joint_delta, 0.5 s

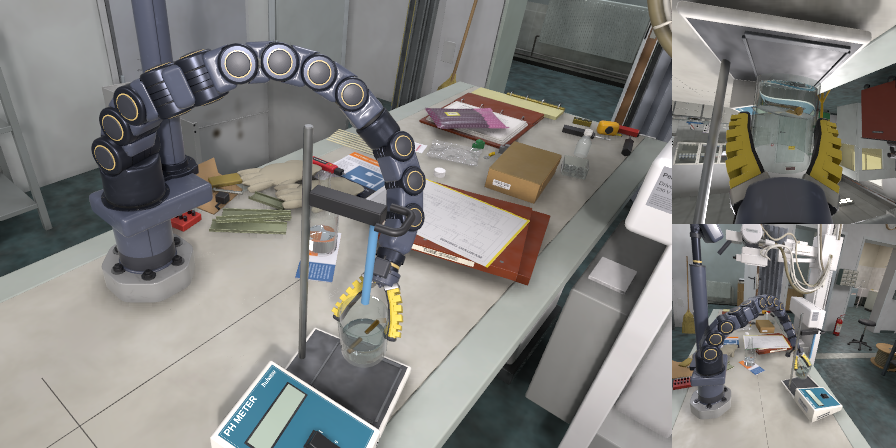R joints -15 21 -18 18 -27 23 135, 442 102 110, 20 -72 -67, 96 28 -1, 64. Camera 735 -352 656, -52 64 -57, 75 66 6

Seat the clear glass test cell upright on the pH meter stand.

R544516496494459494517490
